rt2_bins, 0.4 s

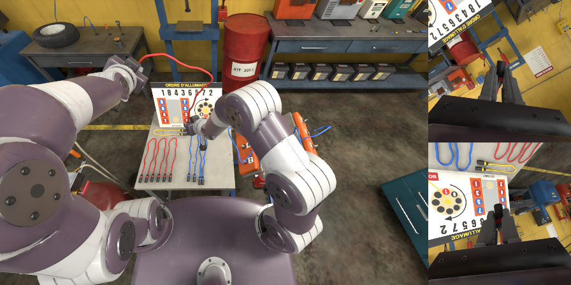R 495 124 1143, 59 52 -62, -56 82 15, 15. L 497 258 1430, 91 14 -39, 16 74 65, 14. Base. Head 0 57. Camera 12 2 1743, 54 0 -84, 0 -100 0

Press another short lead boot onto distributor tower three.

0 121 57 158 94 150 95 254 122 101 88 83 156 134 255 128 128 128 128 128
